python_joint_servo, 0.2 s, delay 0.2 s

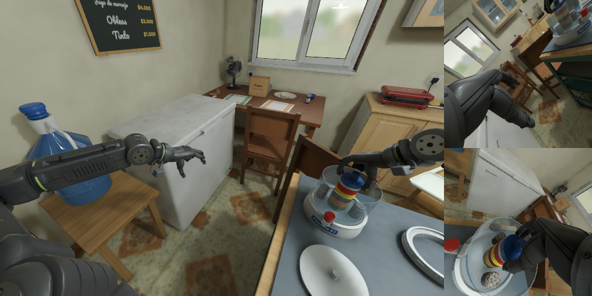R joints 102 35 -102 74 111 -53 -18, 632 -124 191, -1 -2 -100, 62 79 -2, 60, tips 13 3 105, 19 75 106, 5 76 105, -8 34 54, -18 32 49. L joints 107 99 -112 124 83 -33 2, 457 350 159, 28 -12 -95, -87 39 -30, 72, tips 12 3 104, 20 -81 105, 5 -82 105, -9 -34 55, -18 -33 50. Torso joints 691. Base. Head 30 35. Camera 129 44 558, 71 40 -58, 50 -87 0
right.servo_j([1.775, 0.605, -1.788, 1.289, 1.937, -0.920, -0.307])
right.gripper.move(0.060)
right.move_thumb(0.013, 0.003, 0.105)
right.move_index(0.019, 0.075, 0.106)
right.move_middle(0.005, 0.076, 0.105)
right.move_ring(-0.008, 0.034, 0.054)
right.move_little(-0.018, 0.032, 0.049)
left.servo_j([1.870, 1.734, -1.951, 2.160, 1.455, -0.570, 0.033])
left.gripper.move(0.072)
left.move_thumb(0.012, 0.003, 0.104)
left.move_index(0.020, -0.081, 0.105)
left.move_middle(0.005, -0.082, 0.105)
left.move_ring(-0.009, -0.034, 0.055)
left.move_little(-0.018, -0.033, 0.050)
torso.move(0.691)
base.move(0.000, 0.000, 0.000)
head.move(0.520, 0.618)

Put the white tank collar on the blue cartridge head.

right.servo_j([1.651, 0.452, -1.607, 0.887, 2.206, -1.310, -1.122])
right.move_ring(-0.008, 0.034, 0.055)
right.move_little(-0.018, 0.033, 0.049)
left.servo_j([1.869, 1.736, -1.952, 2.163, 1.451, -0.568, 0.036])
torso.move(0.692)
head.move(0.519, 0.619)
